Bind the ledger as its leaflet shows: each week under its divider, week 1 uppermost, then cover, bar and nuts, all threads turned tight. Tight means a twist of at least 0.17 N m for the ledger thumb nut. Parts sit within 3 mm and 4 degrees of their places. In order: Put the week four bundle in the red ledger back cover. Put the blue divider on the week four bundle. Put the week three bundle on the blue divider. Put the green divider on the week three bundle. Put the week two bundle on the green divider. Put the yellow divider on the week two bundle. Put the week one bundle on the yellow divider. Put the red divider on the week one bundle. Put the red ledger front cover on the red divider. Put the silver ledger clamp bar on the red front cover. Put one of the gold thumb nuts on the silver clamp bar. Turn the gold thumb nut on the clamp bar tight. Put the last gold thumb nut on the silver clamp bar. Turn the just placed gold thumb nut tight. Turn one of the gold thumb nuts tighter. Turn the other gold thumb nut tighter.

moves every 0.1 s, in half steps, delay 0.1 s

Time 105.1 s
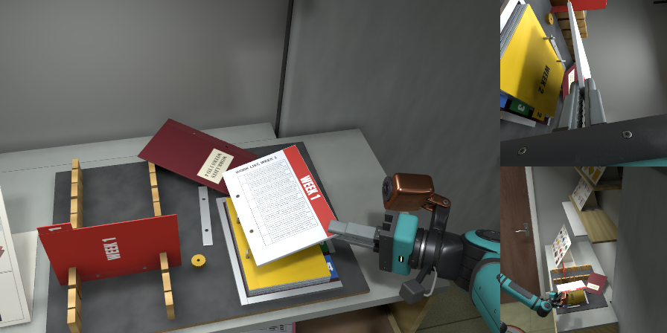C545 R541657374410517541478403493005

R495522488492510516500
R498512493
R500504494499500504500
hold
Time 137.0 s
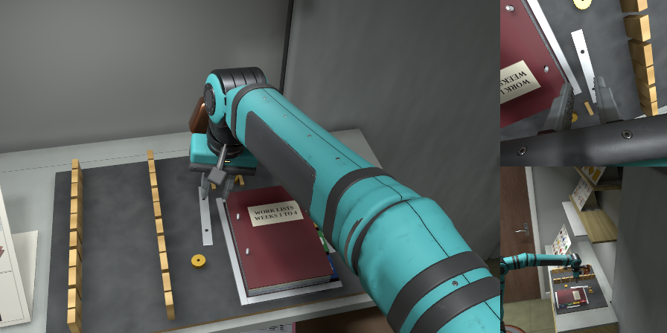C545 R492669402488599503401488491026

R485552512
R496538502
hold
hold
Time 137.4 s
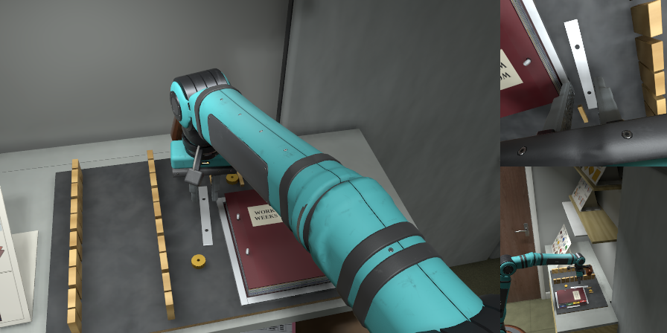C545 R488677405500600500401500488026

R500500498500500500500
hold
hold
R500516500
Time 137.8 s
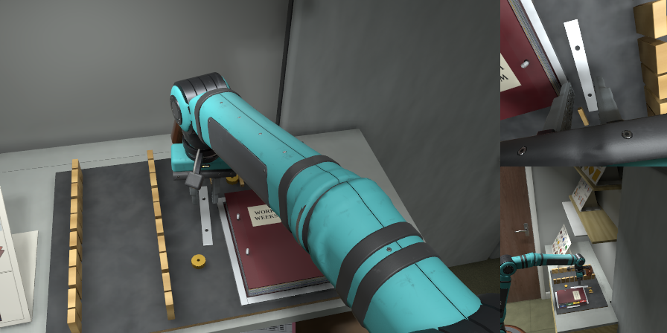C545 R488678405500600500401500488026

R498532500500498500500
R498546500
R498546500
R500542498
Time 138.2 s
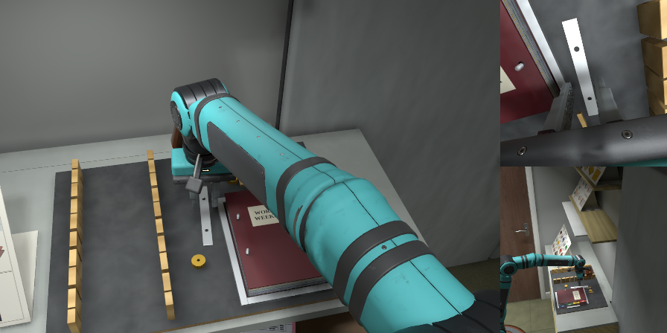C545 R488683406500600500401500487026

R500536498
R500524498
hold
hold
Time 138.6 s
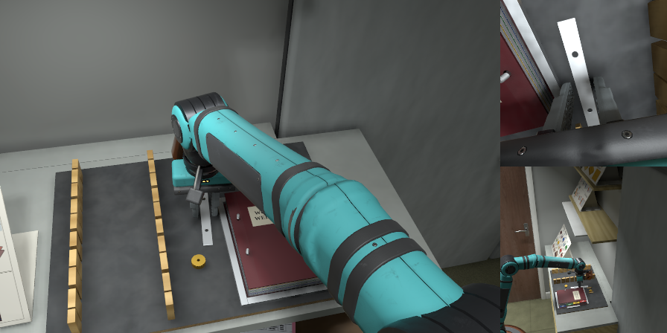C545 R488688406500600500401500487026

hold
hold
R502498498500500500474
hold
hold
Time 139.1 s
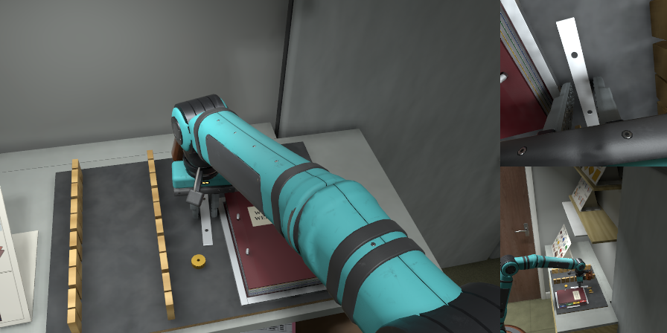C545 R488689406500600500401500487017

R498502498
R498486498
R498462498
R501430494
